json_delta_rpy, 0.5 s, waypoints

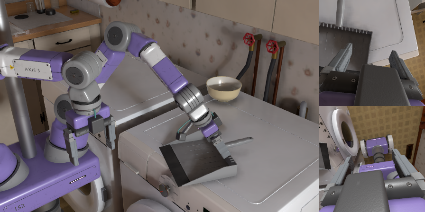R 428 25 310, 0 0 -100, 0 -100 0, 94. L 464 463 148, 20 46 -87, 92 -40 0, 91. Camera 1130 -321 865, -68 55 -49, 63 77 -2

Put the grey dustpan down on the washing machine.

{"right": {"position": {"x": 0.3, "y": 0.2, "z": -0.1}}, "left": {"position": {"x": -0.3, "y": 0.2, "z": 2.6}, "rotation": {"roll": 0.0, "pitch": 0.1, "yaw": 0.1}, "grip": 1.00}}
